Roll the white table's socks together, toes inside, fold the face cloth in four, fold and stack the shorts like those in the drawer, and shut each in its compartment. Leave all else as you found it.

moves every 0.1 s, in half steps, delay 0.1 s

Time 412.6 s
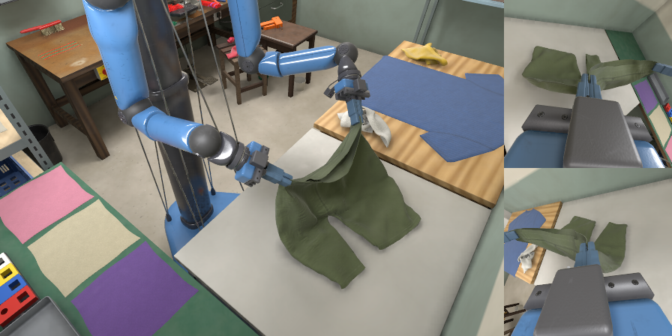C546 R520655385586551492473530408003e412641444 L574655442508549413410466472003e495642517

R502442466493494488500 L492440479492494489500
R502442469494492489500 L491442482493494490500
R502442469493492490500 L493442480491496492500
R502440469493492490500 L493442480490496490500
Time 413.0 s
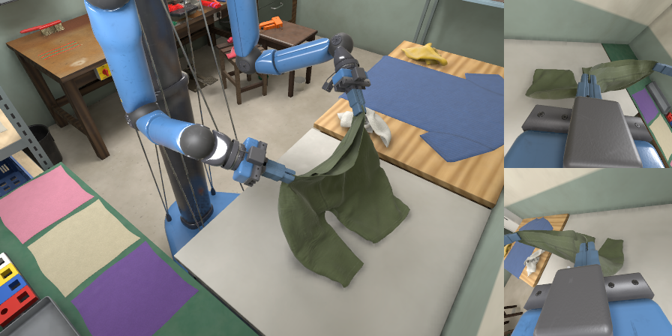C546 R521642378590543494480528406003e418642440 L573642437516543411409471470003e493642518

R502440469494492489500 L492440479490494490500
R502442469494492489500 L492440479493494490500
R503442470493492490500 L491442482493496490500
R502440469493492490500 L491440482491494492500
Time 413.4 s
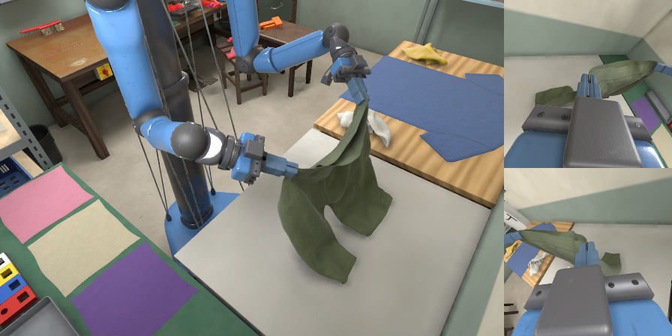C546 R521629371593536497488524404003e424642433 L571629433522536409408476468003e493642517

R501440472493494490500 L491440482491494492500
R500440480494496492500 L495438486494498492500
R497438490495498494500 L498438494495500494500
R498438494498500494500 L499438496495500494500
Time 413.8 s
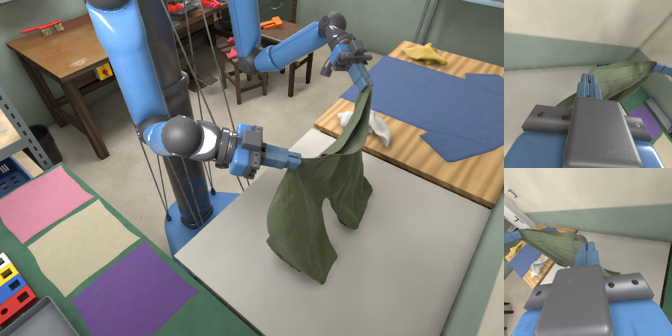C546 R521616365595530499493520402003e430641424 L570615429526530408408479467003e495642516

R499438496498500494500 L499438496495500494500
R499438496495500494500 L499438496495500494500
R498438494495500494500 L498438494495500494500
R497438492495500494500 L498438494495500494500
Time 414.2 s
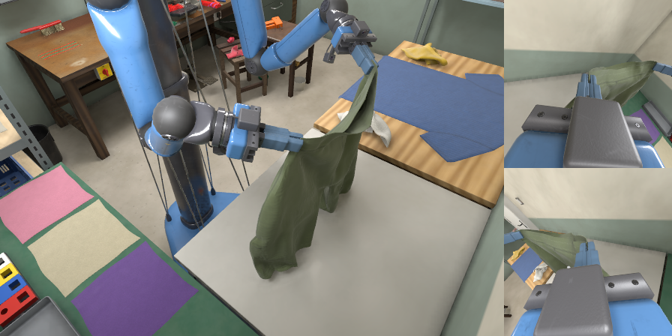C546 R521602364597526498494518402003e433640417 L570602428528525407407482468003e501641512

R498442494496500495500 L499442496496500495500
R499464498498498497500 L499464498
hold
R498498501
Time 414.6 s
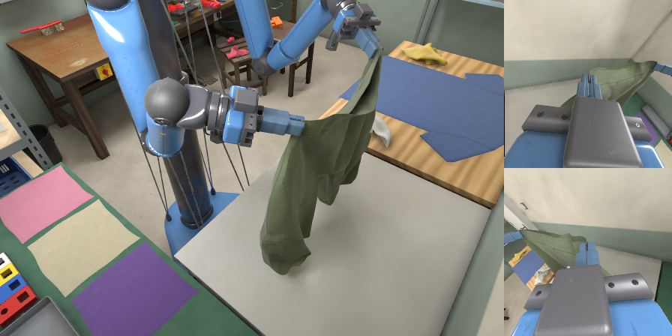C546 R521592363597523498495516401003e437638410 L569592427528523407407484468003e507639508

hold
hold
hold
L500498500
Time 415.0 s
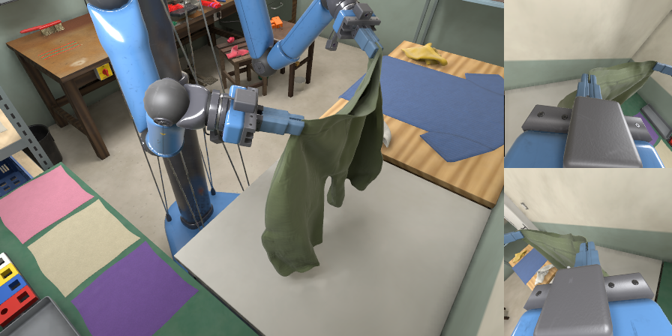C546 R521592363597523499495516401003e437638410 L569592427528523407407484468003e507639508

R498498501
hold
hold
hold
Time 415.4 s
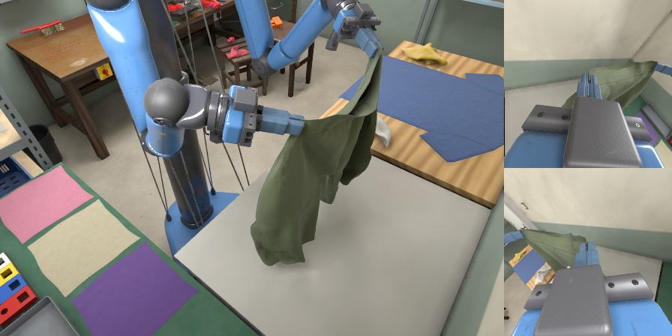C546 R521592363597523499495516401003e437638410 L569592427528523407407484468003e508639508

hold
hold
hold
hold
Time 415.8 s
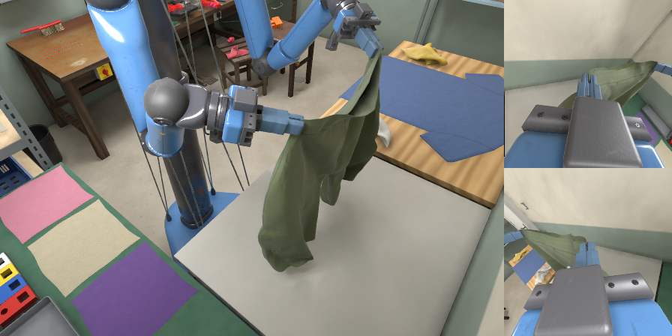C546 R521592363597523499495516401003e437638410 L569592427528523407407484468003e508639508

hold
hold
hold
hold
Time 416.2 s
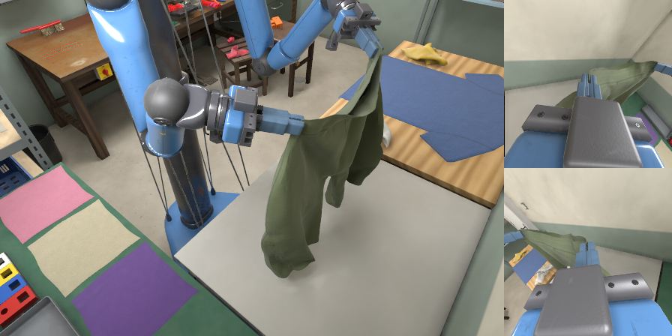C546 R521592363597523499495516401003e437638410 L569592427528523407407484468003e508639508

hold
hold
hold
hold
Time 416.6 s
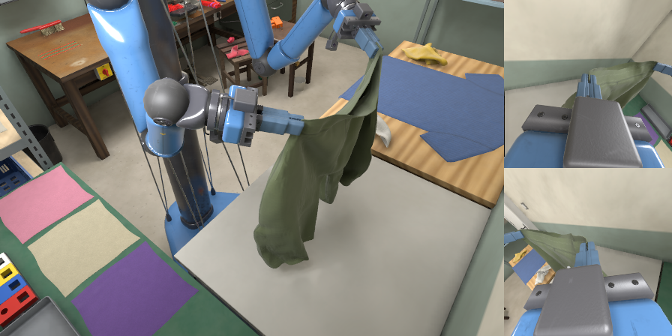C546 R521592363597523499495516401003e437638410 L569592427528523407407484468003e508639508

hold
hold
hold
hold
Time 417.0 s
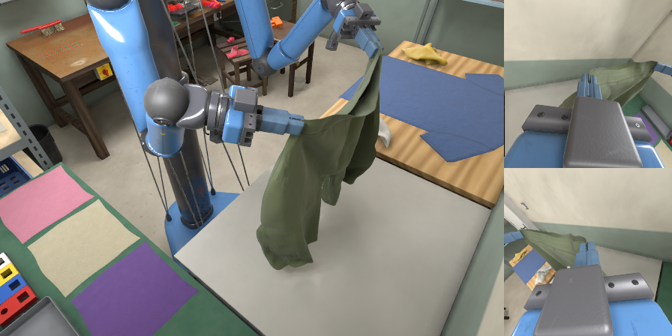C546 R521592363597523499495516401003e437638410 L569592427528523407407484468003e508639508

hold
hold
hold
hold
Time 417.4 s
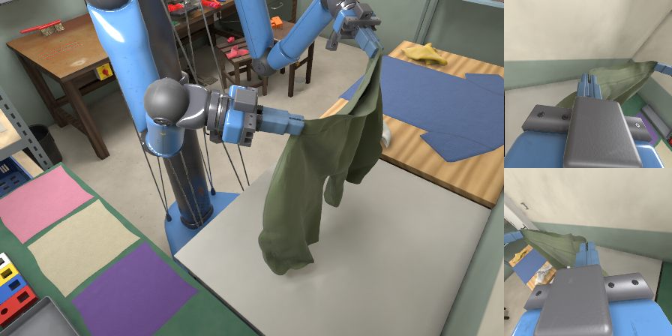C546 R521592363597523499495516401003e437638410 L569592427528523407407484468003e508639508

hold
hold
hold
hold
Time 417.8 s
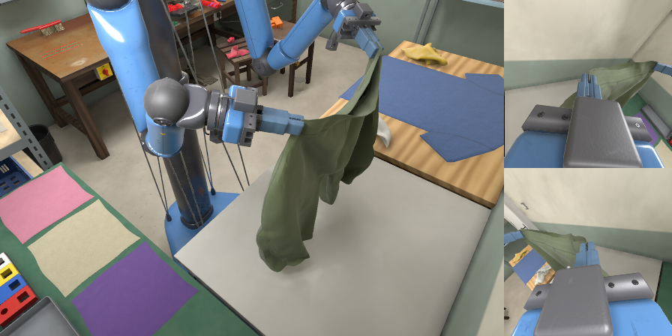C546 R521592363597523499495516401003e437638410 L569592427528523407407484468003e508639508

hold
hold
hold
hold
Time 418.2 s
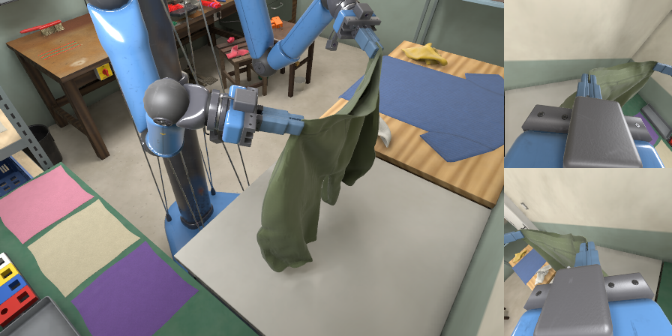C546 R521592363597523499495516401003e437638410 L569592427528523407407484468003e508639508

hold
hold
hold
hold
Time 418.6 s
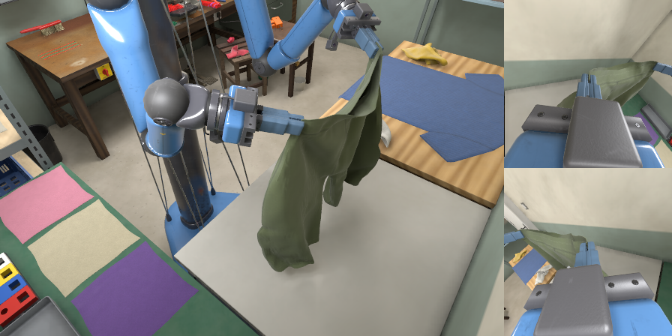C546 R521592363597523499495516401003e437638410 L569592427528523407407484468003e508639508

hold
hold
hold
hold
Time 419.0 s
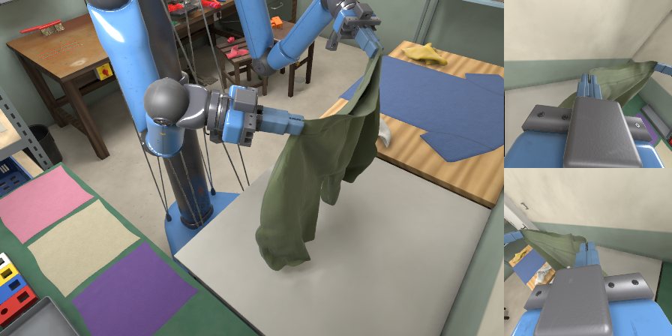C546 R521592363597523499495516401003e437638410 L569592427528523407407484468003e508639508

hold
hold
hold
hold
